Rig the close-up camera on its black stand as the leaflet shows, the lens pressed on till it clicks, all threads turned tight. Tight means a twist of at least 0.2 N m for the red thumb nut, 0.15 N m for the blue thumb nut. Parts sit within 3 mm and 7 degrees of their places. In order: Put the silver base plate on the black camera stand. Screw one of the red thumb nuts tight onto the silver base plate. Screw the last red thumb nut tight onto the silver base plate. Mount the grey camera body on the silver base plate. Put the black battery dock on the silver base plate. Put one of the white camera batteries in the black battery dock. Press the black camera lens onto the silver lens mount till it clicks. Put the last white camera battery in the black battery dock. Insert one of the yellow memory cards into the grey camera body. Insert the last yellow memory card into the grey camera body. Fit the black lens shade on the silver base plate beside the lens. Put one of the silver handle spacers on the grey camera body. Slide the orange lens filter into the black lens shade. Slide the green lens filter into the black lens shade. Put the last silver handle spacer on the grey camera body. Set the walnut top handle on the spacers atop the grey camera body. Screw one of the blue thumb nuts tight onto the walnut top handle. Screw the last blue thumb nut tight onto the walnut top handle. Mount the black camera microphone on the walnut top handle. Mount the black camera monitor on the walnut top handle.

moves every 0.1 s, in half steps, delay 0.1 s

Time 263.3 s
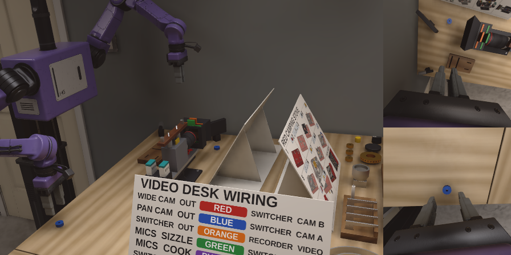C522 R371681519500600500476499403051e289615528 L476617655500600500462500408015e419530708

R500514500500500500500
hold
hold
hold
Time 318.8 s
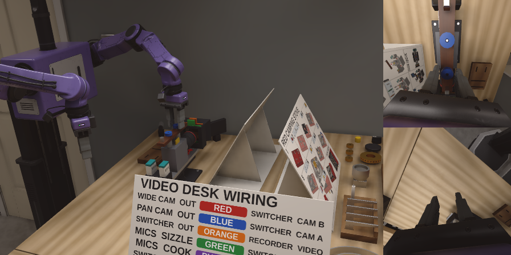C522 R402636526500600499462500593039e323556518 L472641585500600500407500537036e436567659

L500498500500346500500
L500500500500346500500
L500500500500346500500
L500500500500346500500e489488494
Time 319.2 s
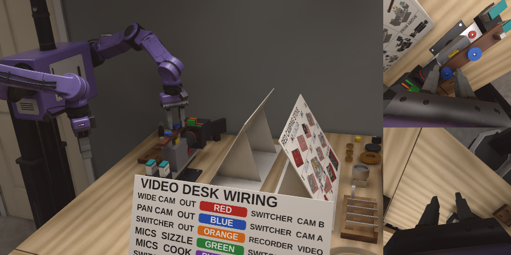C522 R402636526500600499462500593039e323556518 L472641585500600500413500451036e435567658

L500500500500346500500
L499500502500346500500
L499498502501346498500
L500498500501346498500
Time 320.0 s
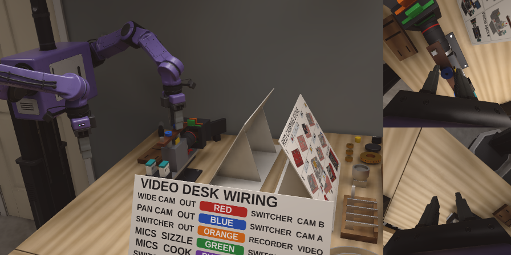C522 R402636526500600499462500593039e323556518 L472641585500600500565500424036e433563656

L500500500500346500500
L500500500500346500500
L500500500500346500500
L500498500500354500500e484490488
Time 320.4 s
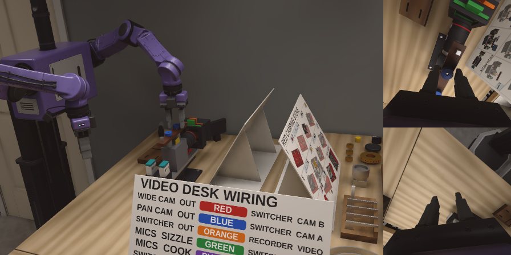C522 R402636526500600499462500593039e323556518 L472641585500600500600500503036e431562655

L500500500500394500500
hold
L500500500500480500500
hold
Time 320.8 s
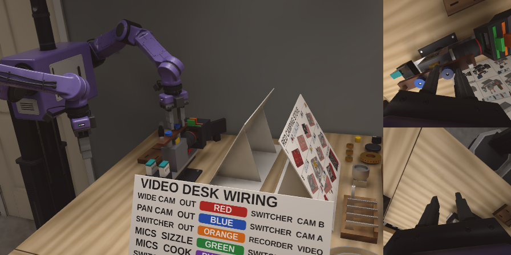C522 R402636526500600499462500593039e323556518 L472641585500600500582500557036e429561653

hold
hold
L499498502500550500465
L499498502500600500500
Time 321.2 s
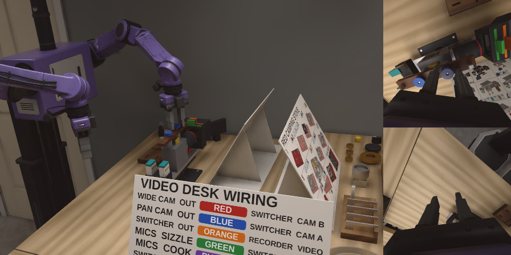C522 R402635526500600499462500593039e323556518 L472641585500600500582500557036e429561653

L499498502500640500500
L499498502500652500500
L499500502500654500500
L500500503500654500500e511508506
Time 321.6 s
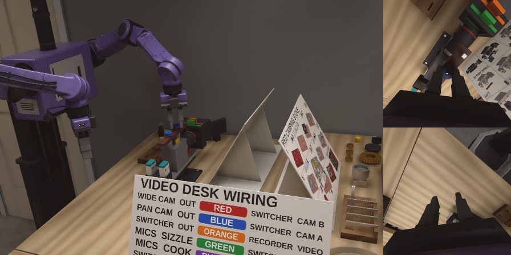C522 R403636526500600500462500593039e323556518 L472641585500600500599500485024e432562656

L500500503500654500500
L500500503500654500500
L500500503500654500500
L500500503500654500500
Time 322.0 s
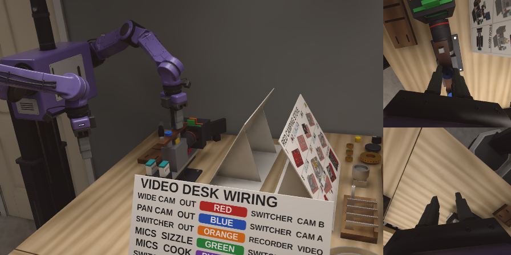C522 R402636526500600499462500593039e323556518 L472641585500600500551500414024e433564657

L500500503500654500500
L502500501500654500500
L500500500500654500500e504508501
L500500500500654500500
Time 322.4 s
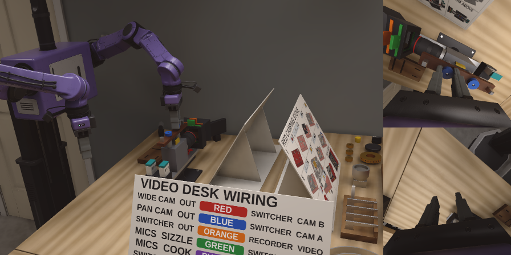C522 R402636526500600500462500593039e323556518 L472641586500600500476500403024e435565658

L500500500500654500500
L500500500500656500500
L500500500500656500500
L500500500500654500500
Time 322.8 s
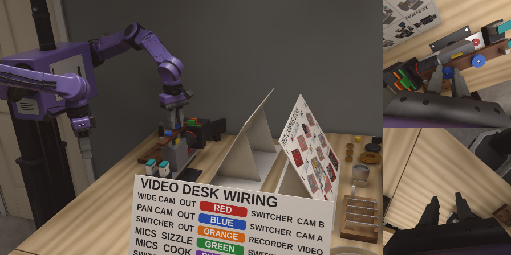C522 R402635526500600499462500593039e323556518 L472641586500600500405500468024e436567659

L500500500500654500500
L500500500500654500500e502502501
L500500500500654500500
L500500500500654500500
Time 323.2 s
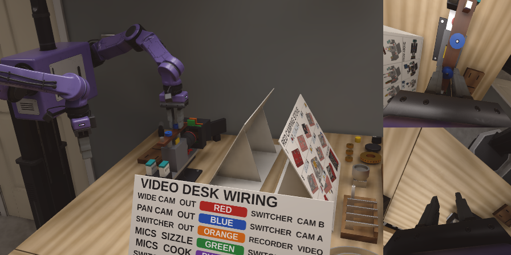C522 R402635526500600499462500593039e323556518 L472641586500600500410500543024e437568660

L499500502500654500500
L497500500500656500500
L497500500500656500500
L499500502500646500500
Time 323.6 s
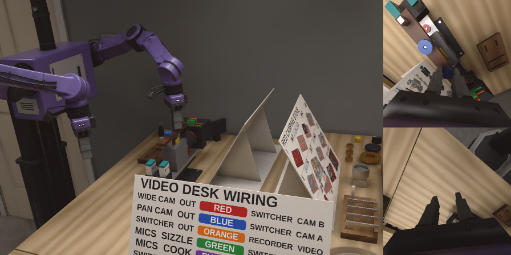C522 R402636526500600499462500593039e323556518 L472641586500600500477500597024e437568660

L499500502500604500500
L499500502500556500500
hold
hold
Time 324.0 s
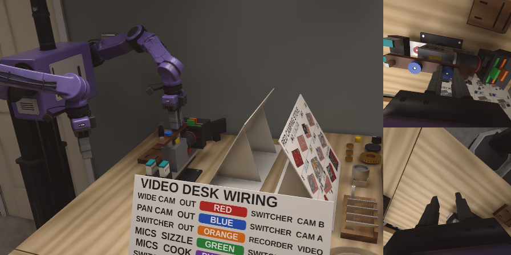C522 R402636526500600500462500593039e323556518 L472641585500600500542500591024e438569661

hold
L499500502500452500512
L499500502500402500500e495494496
L500498500500362500500
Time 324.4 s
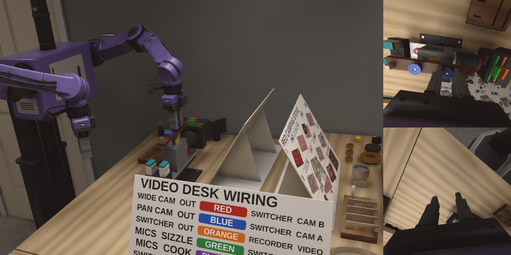C522 R402636526500600499462500593039e323556518 L472641586500600500533500594036e438569661

L500498500500348500500
L500498500499346502500
L500500500500346500500
L500500500500346500500e492490494
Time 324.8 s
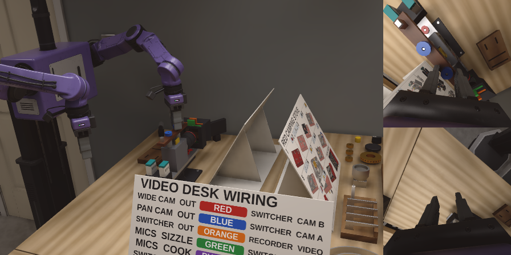C522 R402636526500600499462500593039e323556518 L472641586500600500450500587036e437568660

L500500500500346500500
L500500500500346500500
L500500500500346500500
L500498500500346500500
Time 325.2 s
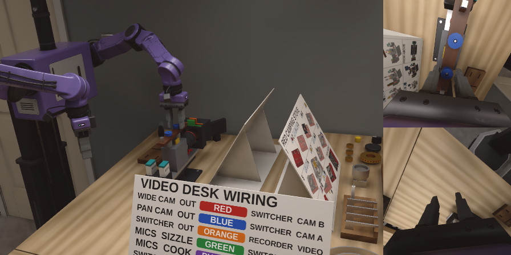C522 R402635526500600499462500593039e323556518 L472641586500600500404500527036e436567659

L502498501501346498500
L502500501501346498500
L499500502500346500500e492488494
L500500500500348500500
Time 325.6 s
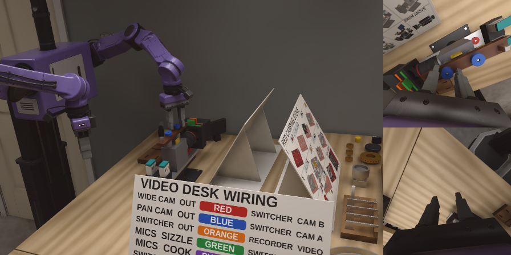C522 R402636526500600499462500593039e323556518 L472641586500600500425500434036e435566658

L499500502500348500500
L500500500500346500500
L500500500500346500500
L500500500500346500500
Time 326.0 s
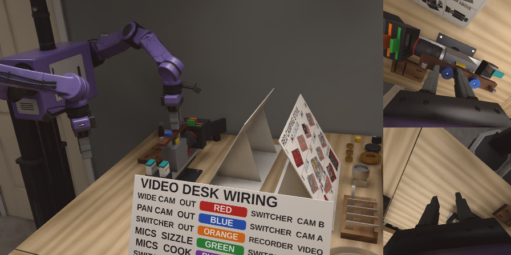C522 R402636526500600499462500593039e323556518 L472641586500600500504500400036e434565657

L499500502500346500500
L500498500501346498500e486488489
L500498500500346500500
L500498500500346500500
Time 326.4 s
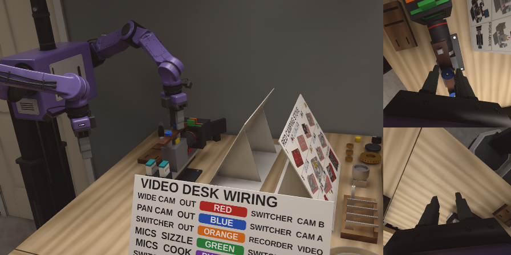C522 R402636526500600499462500593039e323556518 L472641586500600500573500431036e433563657

L499500502500346500500
L499500502500346500500
L500500500500354500500e484490485
L500500500500396500500
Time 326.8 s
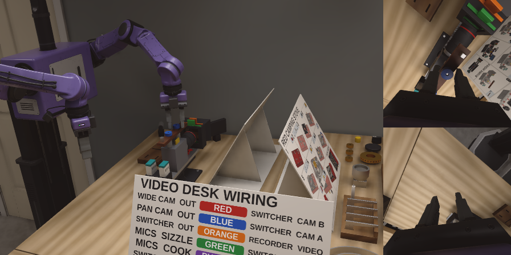C522 R402636526500600499462500593039e323556518 L472641586500600500599500513036e431562655

L500500500500444500500
hold
hold
hold
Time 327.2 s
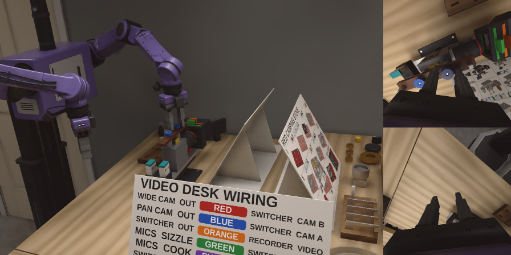C522 R402636526500600499462500593039e323556518 L472641586500600500583500556036e429561654

hold
hold
L498498499500548500464
L500498500500598500500
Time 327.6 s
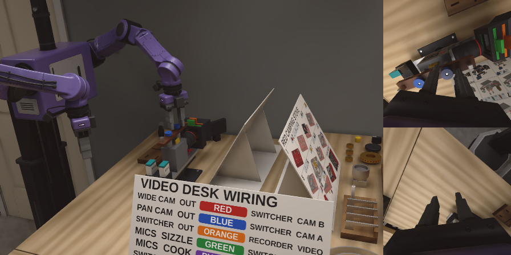C522 R402636526500600499462500593039e323556518 L472641586500600500583500555033e429561654

L500500500499638502500
L500500500500652500500
L498500499500654500500
L498500499500654500500
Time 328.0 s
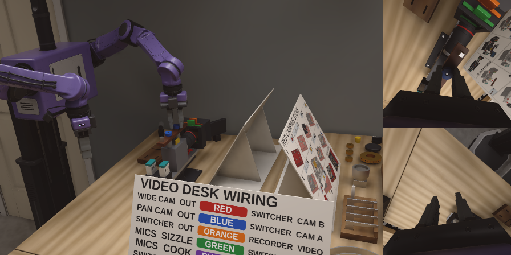C522 R402635526500600499462500593039e323556518 L472641586500600500596500473025e432563656

L498500499500654500500e506506505
L498500499500654500500
L498500499500654500500
L498500499500654500500
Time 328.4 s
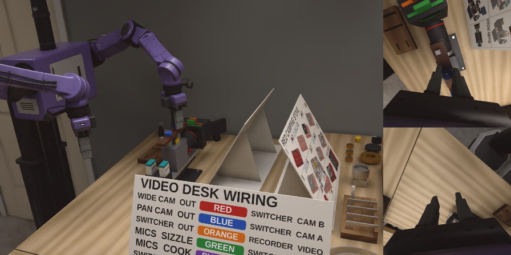C522 R402635526500600499462500593039e323556518 L472641586500600500550500413025e433563657

L497500500500654500500
L497500500500654500500
L497500500500654500500
L497502500502654501500
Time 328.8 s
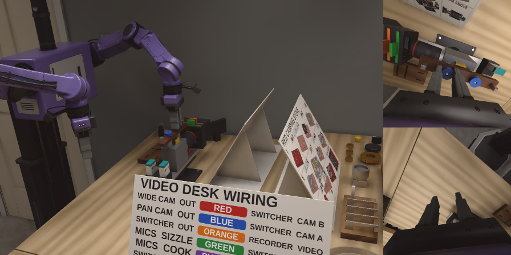C522 R403636526500600499462500593039e323556518 L472641585500600500464500407025e435565658

L499502502500654500500e504506498
L499502502500654500500
L499502502500654500500
L499502502500654500500
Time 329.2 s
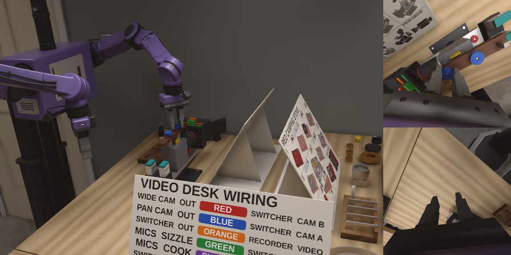C522 R402636526500600499462500593039e323556518 L472641585500600500405500469025e436566659

L499502502500654500500
L499502502500654500500
L499502502500654500500
L500502500500654500500
